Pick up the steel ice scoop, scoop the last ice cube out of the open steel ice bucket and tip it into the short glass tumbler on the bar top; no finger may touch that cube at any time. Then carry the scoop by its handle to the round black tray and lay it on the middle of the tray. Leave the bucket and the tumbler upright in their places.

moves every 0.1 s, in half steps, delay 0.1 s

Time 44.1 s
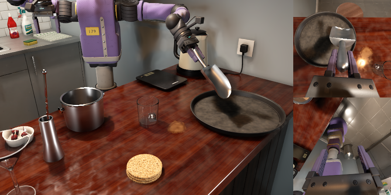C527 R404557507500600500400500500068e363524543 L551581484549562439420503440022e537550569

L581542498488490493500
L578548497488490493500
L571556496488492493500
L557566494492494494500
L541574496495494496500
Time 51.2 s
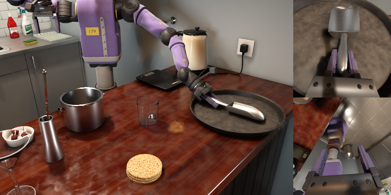C527 R403557507500600500400500500068e362524543 L570627482567550445437500422023e524574555

hold
hold
hold
hold
L493476506
L486440512
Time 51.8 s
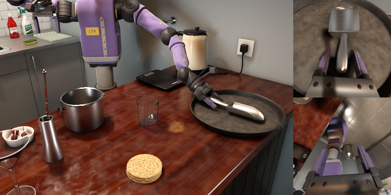C527 R403557507500600500400500500068e363524543 L570627482567550445437500423049e525574555

L481416518
L477410523
L473410523
L470412524
L476432520
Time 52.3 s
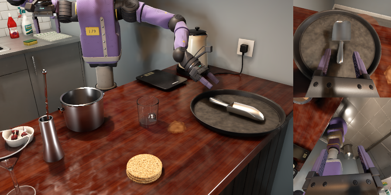C527 R403557507500600500400500500068e362524543 L564605487567550445437500422049e534562565

L489466510
hold
hold
hold
hold
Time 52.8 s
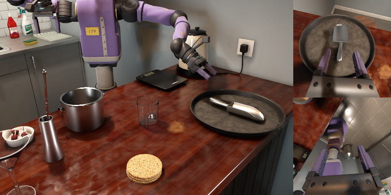C527 R404557507500600500400500500068e363524543 L562599489567550445437500423049e537558568

hold
hold
hold
hold
hold
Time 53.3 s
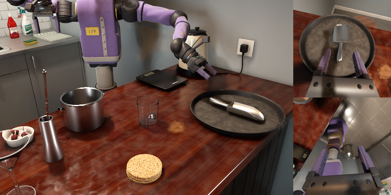C527 R403557507500600500400500500068e363524543 L562599489567550445437500422049e537557568

hold
hold
hold
hold
hold
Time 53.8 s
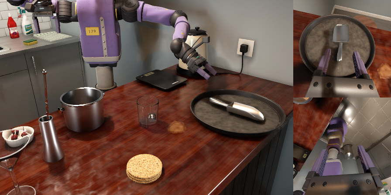C527 R403557507500600500400500500068e363524543 L562599489567550445437500422049e537558568

done
